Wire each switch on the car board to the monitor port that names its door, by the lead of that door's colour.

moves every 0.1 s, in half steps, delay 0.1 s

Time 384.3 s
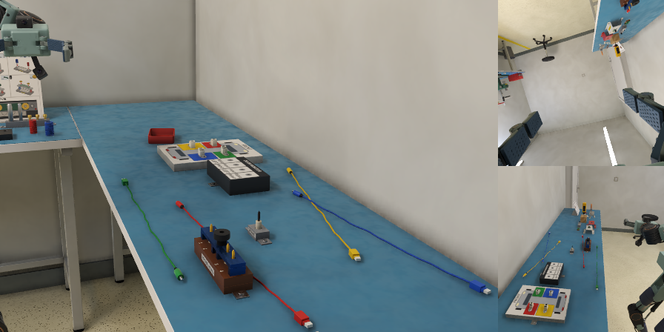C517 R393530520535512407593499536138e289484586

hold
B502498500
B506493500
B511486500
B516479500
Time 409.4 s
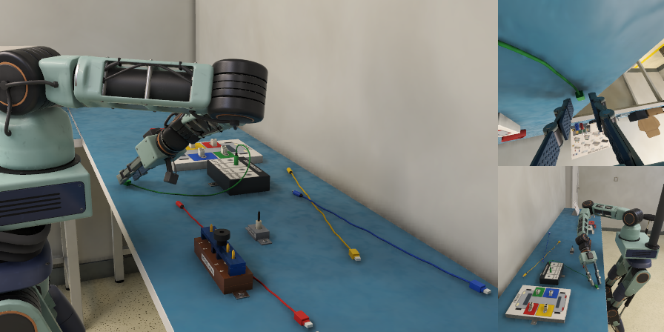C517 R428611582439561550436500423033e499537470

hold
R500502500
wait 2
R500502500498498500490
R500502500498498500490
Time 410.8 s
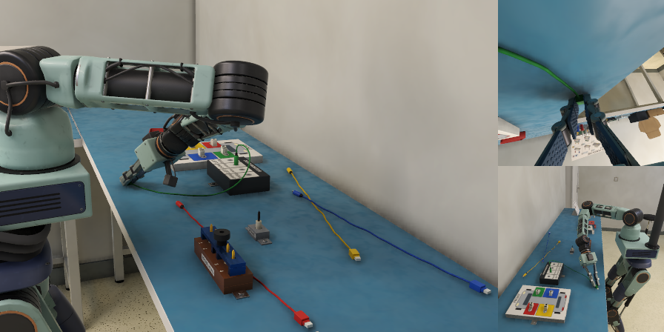C517 R428612582439561550436500423013e499537470

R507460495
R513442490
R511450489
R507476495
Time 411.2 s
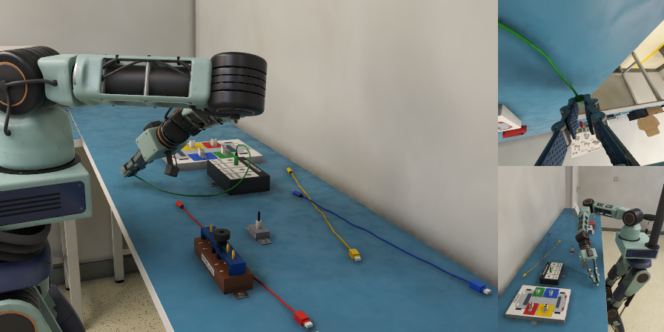C517 R429604581439562550436500423014e498532467

hold
R500500502
hold
hold
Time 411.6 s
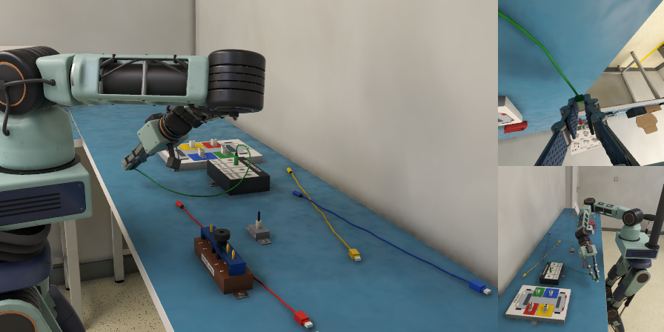C517 R430601580439561550436500423013e498531465

R509480509509496489500
R518458516519492476500
R524450521525488463500
R529450528530482453500
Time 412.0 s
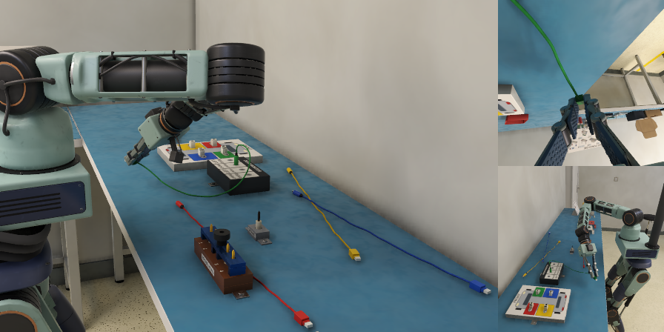C517 R432596582443563553439511421013e498527465

R530452532530480449500e484414514
R534456532531480447500e478410517
R532462532529478447500
R534468534529478447500
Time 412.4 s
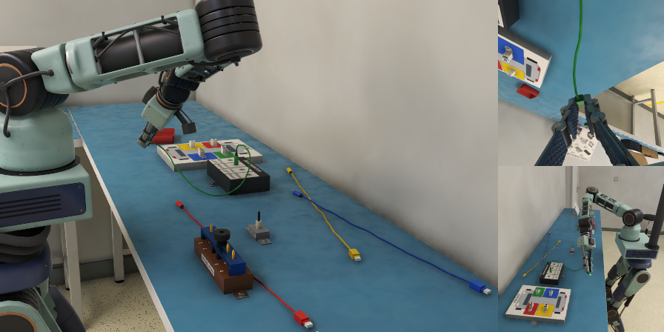C517 R439585590462569562467552421013e493504469

R538472537529478447500
R540474537527476445500e469430526
R542478537525476447500e488472517
R546480540527474447500
